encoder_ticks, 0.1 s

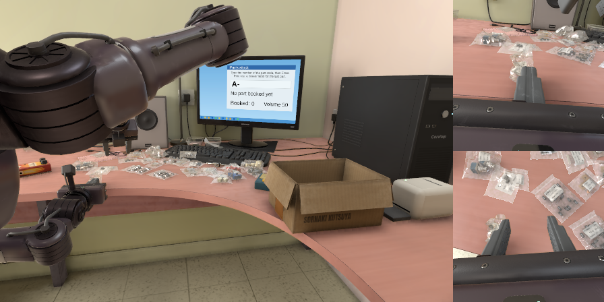R joints 120 44 -121 113 -45 -13 -46, 581 -116 104, 59 24 -77, 38 -93 1, 52. L joints 24 1 -81 83 81 -25 -173, 538 -52 12, 100 6 -3, 6 -100 1, 0. Torso joints 540. Camera -236 -384 321, 96 -10 -26, -10 -99 1
3409,2547,673,3333,1536,1901,1524,52,2322,2061,1125,2996,2975,1763,85,0,540

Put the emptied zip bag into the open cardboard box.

3371,2498,678,3289,1588,1941,1454,52,2321,2062,1126,2995,2974,1760,86,0,540
